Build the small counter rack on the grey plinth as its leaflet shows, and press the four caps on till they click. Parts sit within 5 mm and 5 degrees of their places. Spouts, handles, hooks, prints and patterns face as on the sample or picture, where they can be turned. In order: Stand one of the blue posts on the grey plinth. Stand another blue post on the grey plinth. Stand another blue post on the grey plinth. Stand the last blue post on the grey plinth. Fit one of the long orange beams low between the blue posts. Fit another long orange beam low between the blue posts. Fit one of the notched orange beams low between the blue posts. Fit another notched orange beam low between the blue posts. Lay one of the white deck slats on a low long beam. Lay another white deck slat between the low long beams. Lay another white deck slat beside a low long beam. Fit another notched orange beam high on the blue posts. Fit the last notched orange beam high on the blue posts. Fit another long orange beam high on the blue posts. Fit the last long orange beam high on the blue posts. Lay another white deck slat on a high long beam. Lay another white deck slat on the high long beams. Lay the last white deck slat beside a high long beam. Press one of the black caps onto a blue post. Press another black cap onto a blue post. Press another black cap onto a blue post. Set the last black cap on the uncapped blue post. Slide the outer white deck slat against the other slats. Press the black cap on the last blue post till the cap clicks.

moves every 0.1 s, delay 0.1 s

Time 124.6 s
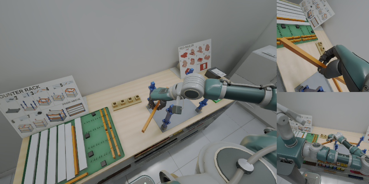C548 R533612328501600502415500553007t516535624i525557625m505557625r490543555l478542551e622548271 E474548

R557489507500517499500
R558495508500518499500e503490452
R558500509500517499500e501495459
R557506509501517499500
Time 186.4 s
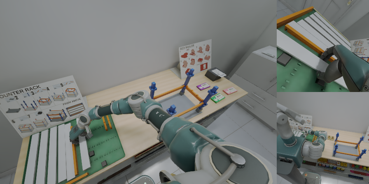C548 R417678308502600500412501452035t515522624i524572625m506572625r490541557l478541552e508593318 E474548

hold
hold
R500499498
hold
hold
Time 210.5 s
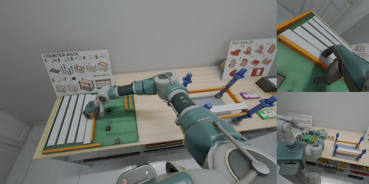C552 R437663328500600500401500484074t515503624i524591626m507594625r490540566l478539559e535584326 E481552

Ri500499500
R504504499m500496501
R502504498
Rm500495501
R502503498m500494501
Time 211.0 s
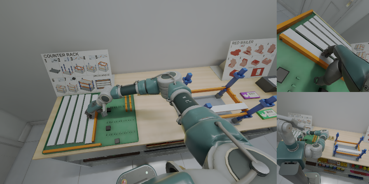C552 R440663328500600500401500484074t515503624i524591626m506594625r490540566l478539559e537584326 E481552

R500500498500501498500
R496497498m501494501
R489497497
R483498496
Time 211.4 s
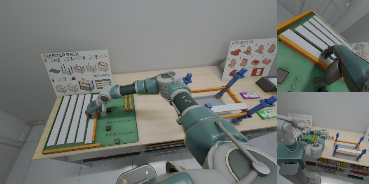C552 R438662328501600500401501485071t515503624i524591626m507588626r490540566l478539559e536583326 E481552

R487501496m500502499
R494504497m500503499
R502505499
R506504500m500502500e503500500
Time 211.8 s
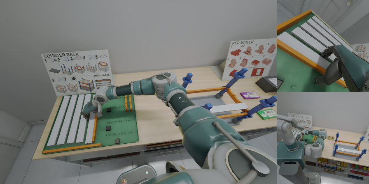C552 R435663327502600500401502485072t515503624i524591626m507590625r490540566l478539559e533584325 E481552

R511503501e510499501
R516504501e513499502
R519504501
R519502501
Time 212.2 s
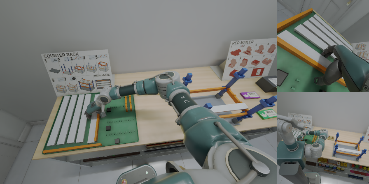C552 R440664328501600500401501485074t515503624i524592625m507592625r490540566l478539559e536583326 E481552

R511495500
R504490499
R505490502
R511496506
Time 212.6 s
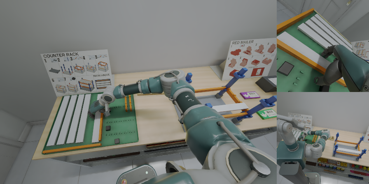C552 R444662329502600500401502485073t515503624i524591626m507591625r490540566l478539559e542582327 E481552

R510503505
R503506501
R496505498
R492504497
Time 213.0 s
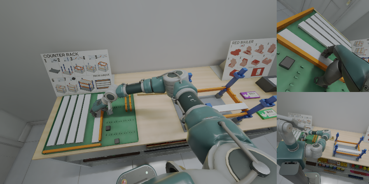C552 R446663330501600500401501485073t515503624i524591626m507590625r490540566l478539559e543582327 E481552

R487504497m499501501
R484504496
R485503496
R489503496m500503501
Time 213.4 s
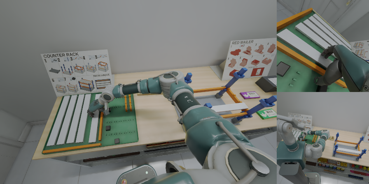C552 R441663330500600500401500485072t515503624i524591626m506589625r490540566l478539559e539583326 E481552

R495499497
R500495498e499493502
R501491498m500503501
R500489498t500503500i500498500m500498500
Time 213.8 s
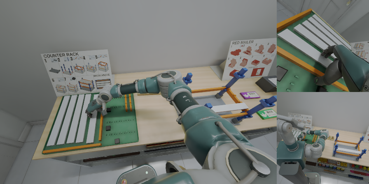C552 R440661329501600500401501485073t515503624i524591626m506592626r490540566l478539559e538582326 E481552

R495492498t500509500i500492500m500491499
R490496499t500512500i500489500m500489499
R485499499t500510500i500489500m500488500
R485500499t500503500i500499500m500498500
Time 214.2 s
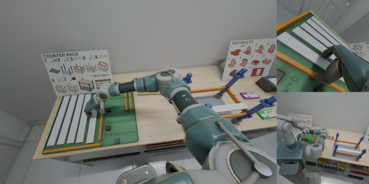C552 R437659329502600500401502485051t515514624i524580626m506581625r490540566l478539559e535581326 E481552

R486500500t500499500i500499500m500499500
R488500499t500499500i500498500m500499500
R492500499t501506499i500494499m500495499r500500499
Rt500502500i500498500m500498500r499500500
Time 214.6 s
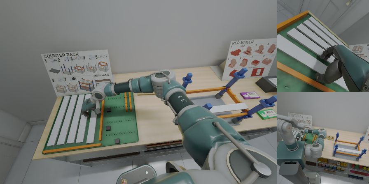C552 R432659329502600500401502485049t515514624i524578626m506579625r490540566l478539559e531582326 E481552

Rt500503500i500498500m500498500r499500500
R500499498t500499500i500501500m500500501r500500501
R500500498
R500505499500501500500
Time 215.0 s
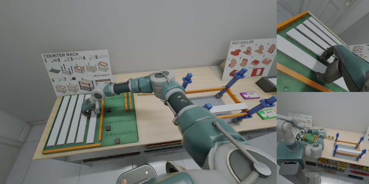C552 R432659330502600500401502485044t515517624i524576625m506577626r490540566l478539559e530582325 E481552

R500511500500502500500
R500512500
R500510499
R499507499
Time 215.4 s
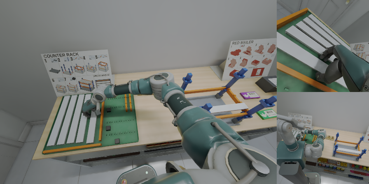C552 R433664330502600500401502487045t515517624i524577625m506577626r490540566l478539559e530585324 E481552

R499505498
hold
R500501499
hold
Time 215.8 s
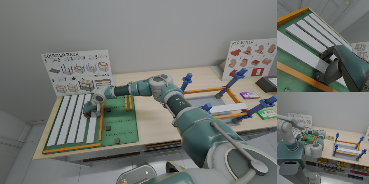C552 R432665330502600500401502487045t515517624i524577625m506577626r490540566l478539559e529585324 E481552

Rt500505500i500495500m500494499
hold
Rm500494499
Rt500499500i500496500m501500500
Rt500502500i500499500m500499500
Rt500508499i499498499m500497499r500501498l501500499
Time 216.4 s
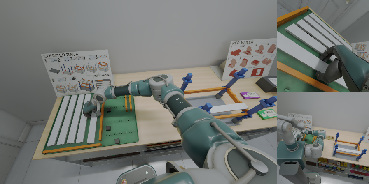C552 R432665330502600500401502487038t515519624i524571625m506572625r490540566l478539559e529586324 E481552

Rt501515497i499496499m500494498r500500497l501500497
Ri499494499m500494498r500500497
R500499498t501513497i500493499m500493498r500500497l501500497
R500497498t501513498r500500497
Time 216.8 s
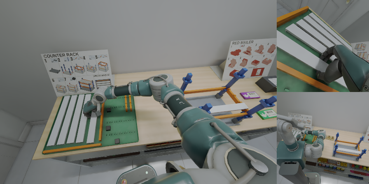C552 R432665330502600500401502487035t515522624i524572625m506572625r490540563l479539556e530586324 E481552

R500492499r500500497l500500498
R499487499i499493499r500500497l500500498e500491504
R499483498e501488505
R499479498r500501497l500501498
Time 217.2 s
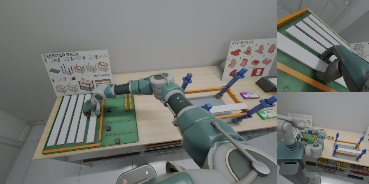C552 R432661330501600500401501487035t515521624i524571625m507571625r490540559l479539554e530582325 E481552

R500482498
R500490499
Rr499501499l500501499
hold
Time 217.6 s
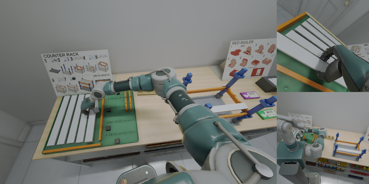C552 R432656330502600500401502487035t515521624i524571625m507571625r490541557l478541552e531580326 E481552

hold
R500493498r500501499l500501499
R504486498500501500500
R515477499500505500500
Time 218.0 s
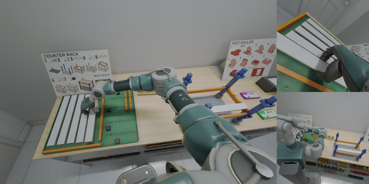C552 R433654330502600500401502487035t515521624i524571625m507571625r490542556l478542551e532578327 E481552

R528473499500509500500
R540469501500513500500e543474508
R546469501499515500500
R548468501499516500500
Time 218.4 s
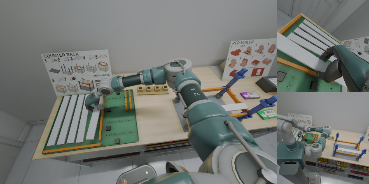C552 R447642331501600500400501504035t515521624i524571625m507571625r490542556l478542551e549569330 E481552

R548469500499516499500
R547469500499516499500
R547469501499516499500
R548469502500517500500e549483484
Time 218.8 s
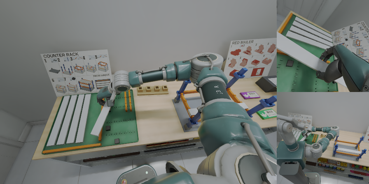C552 R464631332501600499403501524035t515521624i524571625m507571625r490542556l478542551e565564328 E481552

R548469501500517499500e549483481
R548469501500516499500e546483478
R547469501499516499500e544485475
R548469501499516499500e544486471
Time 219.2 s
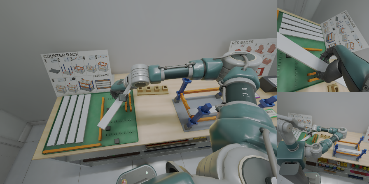C552 R487616333501600499413501549035t515521624i524571625m507571625r490542556l478542551e589556318 E481552

R548469501500516499500e542486468
R548469502500516500500e540488465
R547469502500516500500
R547468502499516499500
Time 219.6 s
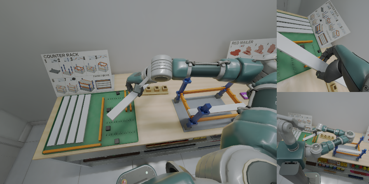C552 R504606334500600499424501565035t515521624i524571625m507571625r490542556l478542551e601553308 E481552

R548469501499516499500
R547469501500515499500
R546471501500514499500
R544479502500511500500
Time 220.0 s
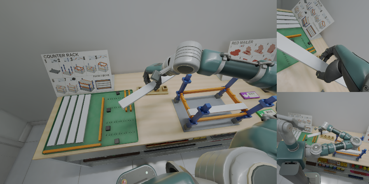C552 R525592336500600498443501582035t515521624i524571625m507571625r490542556l478542551e617550289 E481552

R543489502500508500500
R546496502500507499500e517509456
R549500502500507499500e515510453
R552507502500508500500e512512451
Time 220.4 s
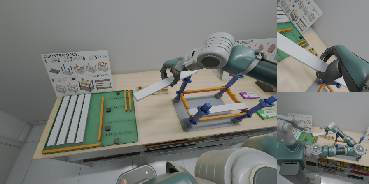C552 R542589337500600498451502587035t515521624i524571625m507571625r490542556l478542551e622551276 E481552

R552514501500508500500e510510451
R552520501500508499500
R551524502500507499500
R550527502500507499500
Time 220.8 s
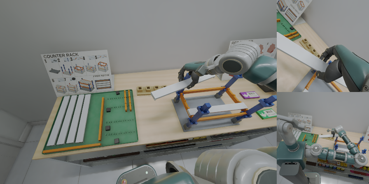C552 R563595338500600498461502592035t515521624i524571625m507571625r490542556l478542551e626556258 E481552

R549528502500507500500e500505469
R549527502500508500500
R550527502500508500500
R550527502500508499500
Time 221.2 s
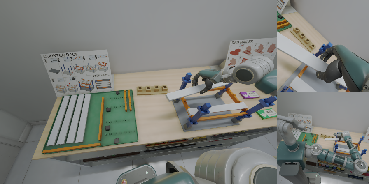C552 R586608339499600497472502596035t515521624i524571625m507571625r490542556l478542551e627557243 E481552

R550527502500507499500e499502486
R549527502500507499500e499504491
R548527502500507500500e499506496
R543527502500507500500
